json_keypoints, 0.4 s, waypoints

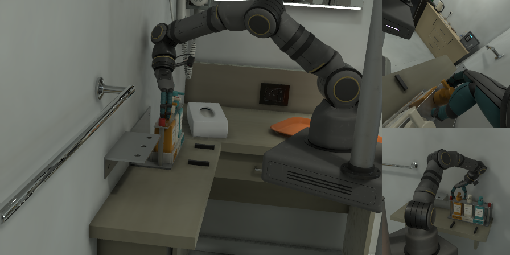R 474 180 144, 0 0 -100, -56 83 0, 51, tips 12 8 105, 18 71 105, 3 71 105. Base. Camera -360 1397 571, 50 -81 -30, -84 -54 5
{"arm": {"points": [473.9, 179.7, 263.9, 493.8, 151.0, 143.8, 454.1, 209.5, 144.0], "thumb": [12.3, 7.5, 104.6], "index": [18.1, 70.9, 105.0], "middle": [3.1, 70.7, 105.4]}, "base": [0.0, 0.0, 0.000]}

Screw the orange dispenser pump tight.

{"arm": {"points": [473.9, 179.3, 263.4, 491.3, 154.0, 143.2, 455.7, 205.7, 143.6], "thumb": [12.3, 12.5, 104.6], "index": [18.1, 64.9, 105.0], "middle": [3.1, 65.7, 105.4]}, "base": [0.1, -0.1, 0.000]}
